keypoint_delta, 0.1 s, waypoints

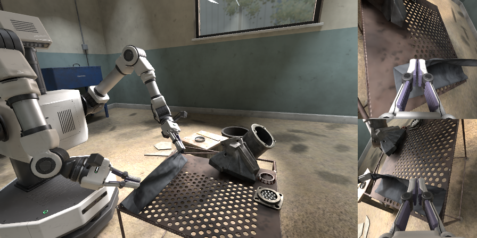R -147 320 422, 86 47 19, -9 51 -86, 1. L -12 336 663, 38 51 -77, -60 -50 -62, 2. Camera 814, -2 30 95, 100 6 0

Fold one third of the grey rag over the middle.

R488512503504491499505488507 L493510506503491497497488490
